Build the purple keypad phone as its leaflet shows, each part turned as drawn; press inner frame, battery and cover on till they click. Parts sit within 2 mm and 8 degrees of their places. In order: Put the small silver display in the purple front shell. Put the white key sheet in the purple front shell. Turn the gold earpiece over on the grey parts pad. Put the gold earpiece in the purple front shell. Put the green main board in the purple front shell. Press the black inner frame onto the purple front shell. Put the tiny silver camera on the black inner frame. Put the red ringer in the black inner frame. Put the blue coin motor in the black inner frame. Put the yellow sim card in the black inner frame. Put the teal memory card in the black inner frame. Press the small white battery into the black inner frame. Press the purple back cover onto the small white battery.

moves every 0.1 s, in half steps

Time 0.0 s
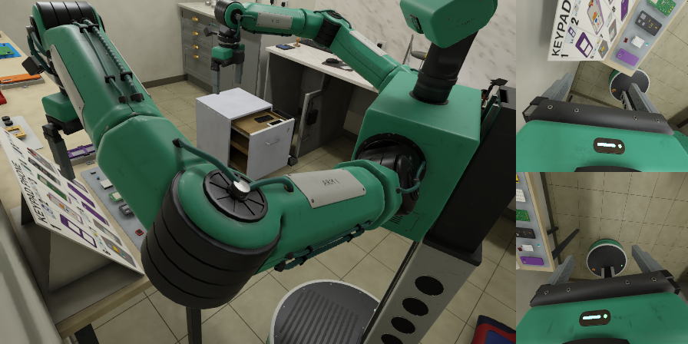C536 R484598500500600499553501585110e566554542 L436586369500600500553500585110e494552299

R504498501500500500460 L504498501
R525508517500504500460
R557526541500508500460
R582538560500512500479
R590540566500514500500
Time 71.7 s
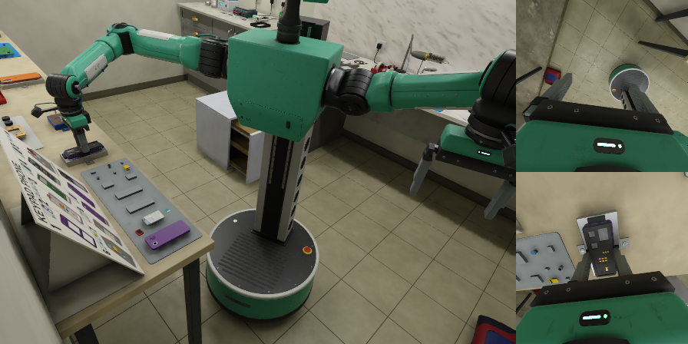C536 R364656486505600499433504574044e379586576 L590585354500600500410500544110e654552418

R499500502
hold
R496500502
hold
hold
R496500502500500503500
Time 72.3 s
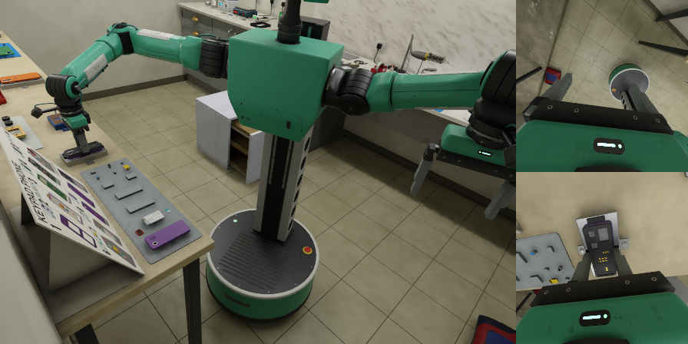C536 R363656486505600499433504574044e379586576 L590585354500600500410500544110e654552418

R497500500502500504500
R497500500501500506500
R497500500501500506500
R500500503500500503500
R500500503
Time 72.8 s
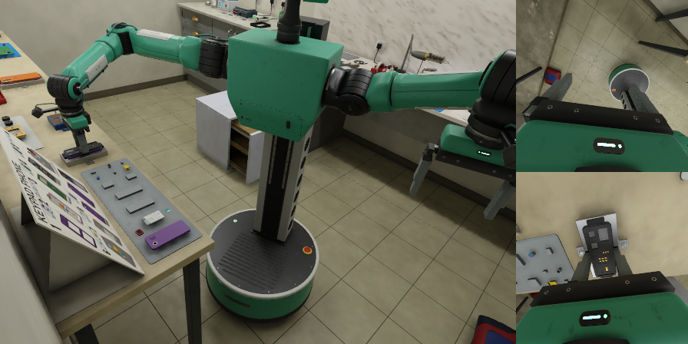C536 R363657486501600500433501574044e379586576 L590585354500600500410500544110e654552418

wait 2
R502502501
R502506501
R502510501
R502512501
R502514501
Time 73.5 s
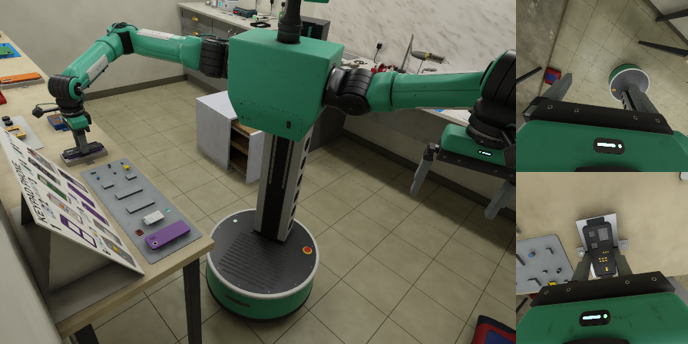C536 R363657486501600500433501574044e379586575 L590585354500600500410500544110e654552418

R500518503
hold
hold
R500508503
R502502501500500500510
R502500501500500500509
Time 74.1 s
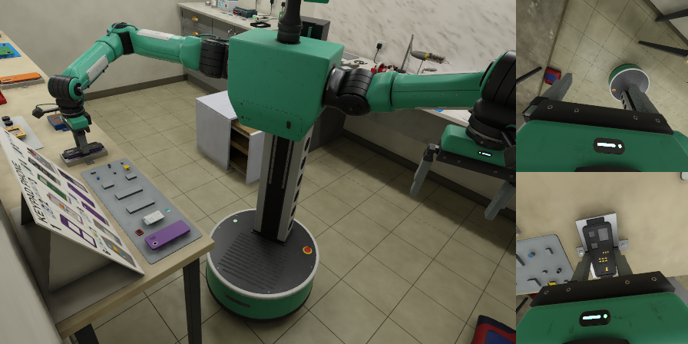C536 R363657486501600500433501574053e379586575 L590586354500600500410500544110e654552418

hold
hold
hold
R502486501
R503476500500500500462
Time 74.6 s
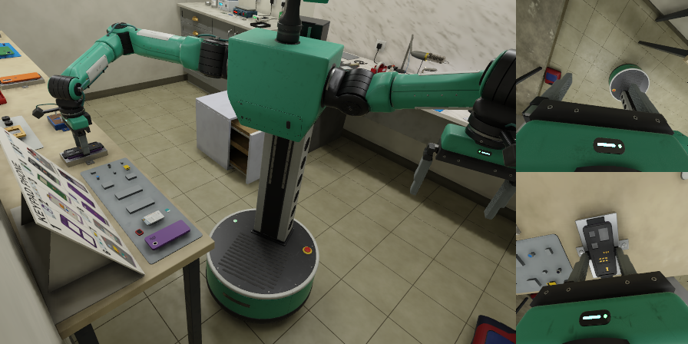C536 R363656486501600500433501574053e379586576 L590585354500600500410500544110e654552418

R516470492
R532470481
R553480467
R567492458
R575498454e482480451
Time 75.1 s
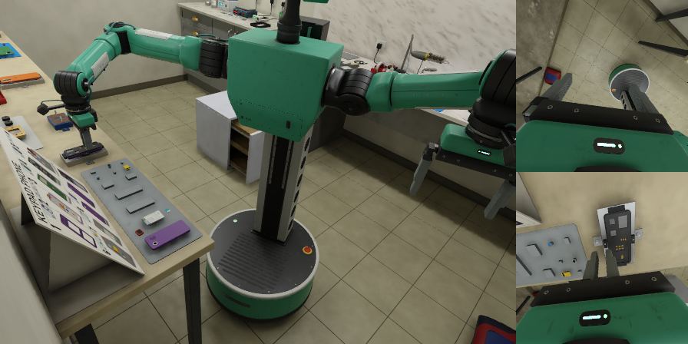C536 R371651481501600500433500574015e377585571 L590585354500600500410500544110e654552418

R576502453498500499500e481476445 Le498494499
R563522460e486478446
R547538471e487490455
R529534485
R515522494
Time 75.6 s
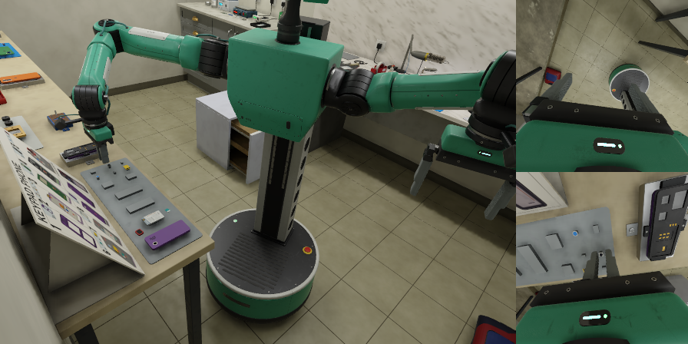C536 R388657470501600500433501574015e374581559 L590585354500600500410500544110e654552418

R506510499
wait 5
R499498502
hold
hold
hold
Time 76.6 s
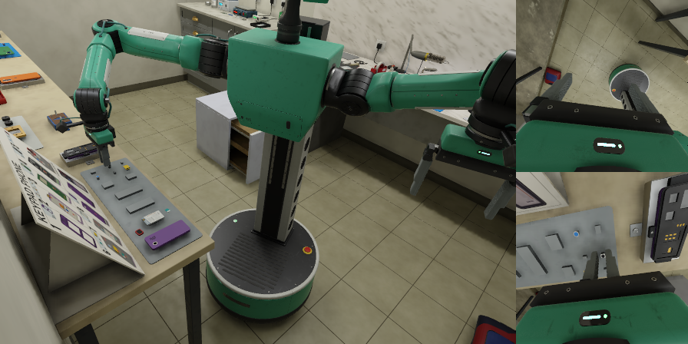C536 R388658469501600499433501574015e374581558 L590585354500600500410500544110e654552418

R500504503
R500510503500498500500
R500514503
R500512503
hold
